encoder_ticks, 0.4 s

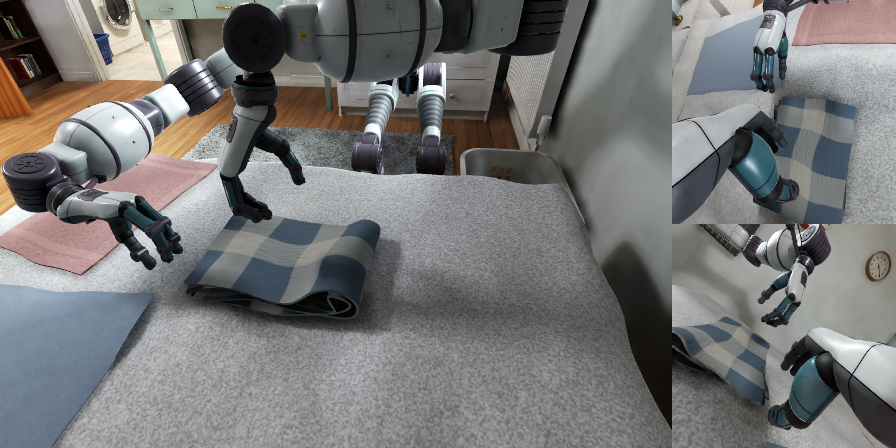R joints 109 43 -50 43 134 -85 -94, 951 -375 87, 18 55 -81, 9 82 57, 66, tips 22 14 153, 30 101 154, 6 102 155. L joints 140 5 -90 69 88 -83 13, 850 -165 174, -23 39 -89, -60 66 45, 61, tips 21 -17 153, 30 -99 155, 6 -99 155. Torso joints 126. Camera 1357 73 544, -75 -20 -63, -22 97 -5
3286,2534,1474,2538,3572,1084,981,66,22,14,153,30,101,154,6,102,155,3641,2106,1022,2828,3054,1100,2199,61,21,-17,153,30,-99,155,6,-99,155,126

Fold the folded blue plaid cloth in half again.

3286,2534,1474,2539,3571,1084,982,67,22,14,153,30,100,154,6,102,155,3638,2135,1011,2799,3046,1114,2330,62,21,-17,153,30,-99,155,6,-99,155,126
